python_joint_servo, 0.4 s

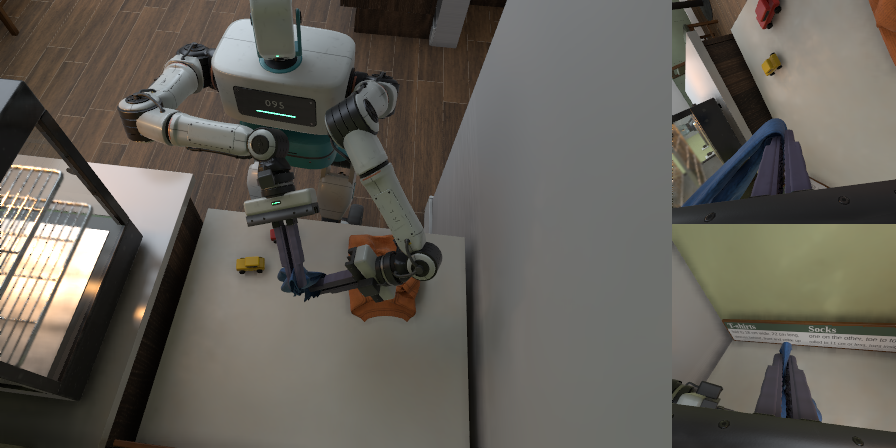R joints 111 -1 -84 79 -119 69 -97, 587 171 1048, 75 37 -55, 24 -92 -29, 6. L joints 127 -7 140 87 84 96 -65, 535 193 899, 16 -80 -57, 20 59 -78, 4. Torso joints 196. Base. Camera 888 299 1829, -49 -9 -87, -21 98 1
right.servo_j([1.939, -0.022, -1.459, 1.376, -2.074, 1.199, -1.695])
right.gripper.move(0.006)
left.servo_j([2.213, -0.126, 2.442, 1.512, 1.469, 1.682, -1.133])
left.gripper.move(0.004)
torso.move(0.196)
base.move(0.000, 0.000, 0.000)

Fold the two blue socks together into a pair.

right.servo_j([1.930, -0.022, -1.463, 1.392, -2.089, 1.197, -1.663])
right.gripper.move(0.003)
left.servo_j([2.215, -0.122, 2.449, 1.511, 1.464, 1.677, -1.404])
left.gripper.move(0.000)
